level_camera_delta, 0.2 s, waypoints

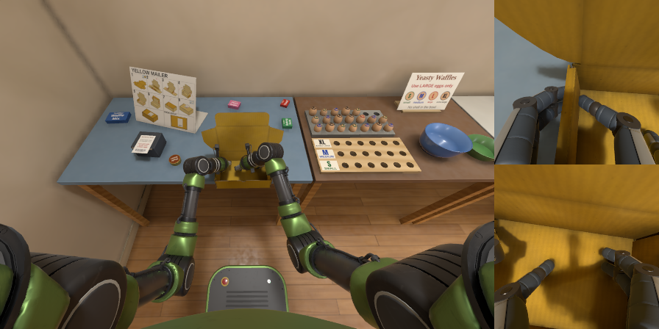R 8 733 496, -5 91 41, 97 -6 25, 69, tips 0 -42 145, 12 45 147, -12 44 146. L -134 728 524, -9 76 65, 100 9 3, 7, tips 0 10 140, 12 -15 144, -12 -14 144. Base. Camera 1575, 0 82 57, 100 0 0

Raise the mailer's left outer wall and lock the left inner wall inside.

R502512500500500497505t500496501i500500500m500501500 L497501502502501497493t500485493i500520492m500518493 B500500500
